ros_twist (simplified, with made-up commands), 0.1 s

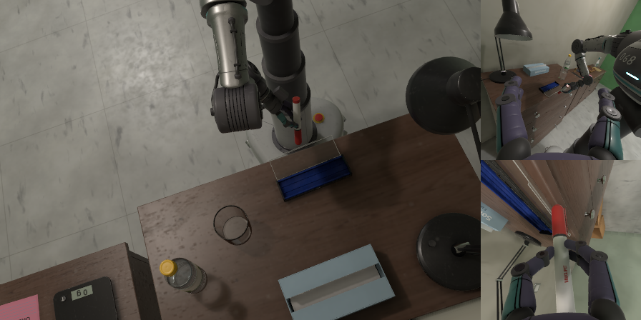R 179 -253 77, 74 -4 -68, -35 83 -43, 9, tips 0 -11 95, 8 9 96, -8 10 96. L 281 103 351, -5 -100 -9, -98 3 19, 83, tips 0 50 96, 8 -49 97, -8 -49 97. Camera 446 -665 1114, -31 24 -92, 87 47 -17

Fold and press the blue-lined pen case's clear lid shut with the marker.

right_twist: {linear: {x: 0.020, y: -0.016, z: -0.033}, angular: {x: 0.00, y: 0.00, z: 0.00}}
right_gripper: {position: 0.000}
right_thumb: {thumb_x: 0.000, thumb_y: 0.000, thumb_z: 0.000}
right_index: {index_x: 0.000, index_y: 0.000, index_z: 0.000}
right_middle: {middle_x: 0.000, middle_y: 0.000, middle_z: 0.000}
left_twist: {linear: {x: 0.000, y: 0.000, z: 0.000}, angular: {x: 0.00, y: 0.00, z: 0.00}}
left_gripper: {position: 0.083}
left_thumb: {thumb_x: 0.000, thumb_y: 0.000, thumb_z: 0.000}
left_index: {index_x: 0.000, index_y: 0.000, index_z: 0.000}
left_middle: {middle_x: 0.000, middle_y: 0.000, middle_z: 0.000}
